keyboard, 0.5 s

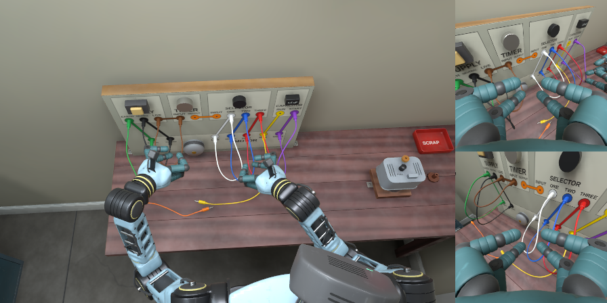R 64 928 438, -55 44 71, 79 0 61, 25, tips 19 -21 109, 19 21 110, -19 17 131, -19 -17 131. L -146 857 435, 41 43 81, 89 0 -45, 25, tips 19 20 109, 19 -21 109, -19 -17 131, -19 17 131. Base. Camera 1996, 0 89 46, 100 0 0

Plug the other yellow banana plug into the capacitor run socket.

R> a77 f75 s26 i1 q18 L> x1
